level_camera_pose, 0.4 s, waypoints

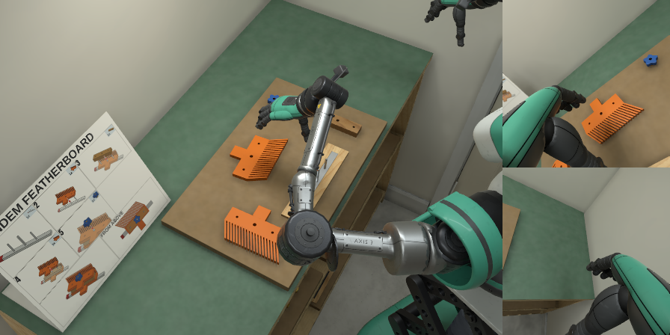R 505 960 1197, 0 100 0, -52 0 85, 96, tips 15 -12 123, 21 106 124, 4 106 125, -13 107 122, -28 104 102. L 86 1064 943, 0 100 0, 85 0 -53, 96, tips 15 12 123, 21 -106 124, 4 -106 125, -13 -107 122, -28 -104 102. Base. Camera 2109, 0 79 61, 100 0 0
R626740549500600500448500585096t500500500i500500500m500500500r500500500l500500500 L521766486500600500585500447096t500500500i500500500m500500500r500500500l500500500 B500500500

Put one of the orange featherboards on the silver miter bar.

L502794486499600500598501482096
